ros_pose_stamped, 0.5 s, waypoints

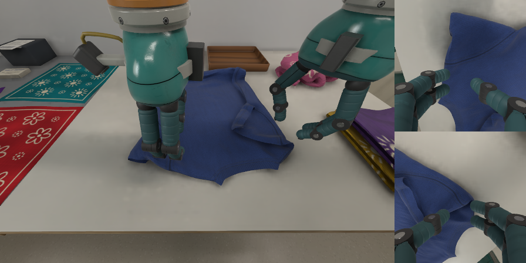R 364 -169 873, 0 1 -100, -76 -65 -1, 28, tips 0 -23 146, 12 22 147, -12 22 147. L 333 35 869, 1 0 -100, 99 -13 1, 27, tips 0 23 145, 12 -22 147, -12 -22 147. Base. Head 0 48. Camera 187 0 1042, 67 0 -74, 0 -100 0
right_pose: {position: {x: 0.3643, y: -0.1685, z: 0.8729}, orientation: {x: -0.909, y: 0.417, z: 0.000, w: 0.006}}
right_gripper: {position: 0.0276}
right_thumb: {thumb_x: 0.0000, thumb_y: -0.0231, thumb_z: 0.1457}
right_index: {index_x: 0.0115, index_y: 0.0217, index_z: 0.1469}
right_middle: {middle_x: -0.0115, middle_y: 0.0215, middle_z: 0.1471}
left_pose: {position: {x: 0.3326, y: 0.0355, z: 0.8688}, orientation: {x: 0.753, y: 0.658, z: 0.004, w: 0.004}}
left_gripper: {position: 0.0274}
left_thumb: {thumb_x: 0.0000, thumb_y: 0.0227, thumb_z: 0.1453}
left_index: {index_x: 0.0115, index_y: -0.0218, index_z: 0.1466}
left_middle: {middle_x: -0.0115, middle_y: -0.0218, middle_z: 0.1469}
base: {forward: 0.0000, left: 0.0000, turn_left: 0.000}
head: {pan: 0.001, tilt: 0.838}

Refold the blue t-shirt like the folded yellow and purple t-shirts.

right_pose: {position: {x: 0.3520, y: -0.1656, z: 0.8631}, orientation: {x: -0.915, y: 0.404, z: 0.002, w: 0.004}}
right_gripper: {position: 0.0279}
right_thumb: {thumb_x: 0.0000, thumb_y: -0.0231, thumb_z: 0.1458}
right_index: {index_x: 0.0115, index_y: 0.0215, index_z: 0.1470}
right_middle: {middle_x: -0.0115, middle_y: 0.0214, middle_z: 0.1471}
left_pose: {position: {x: 0.3187, y: 0.0281, z: 0.8585}, orientation: {x: 0.744, y: 0.668, z: 0.003, w: -0.002}}
left_thumb: {thumb_x: 0.0000, thumb_y: 0.0234, thumb_z: 0.1454}
left_index: {index_x: 0.0115, index_y: -0.0225, index_z: 0.1467}
left_middle: {middle_x: -0.0115, middle_y: -0.0225, middle_z: 0.1470}
base: {forward: -0.0001, left: 0.0000, turn_left: 0.000}
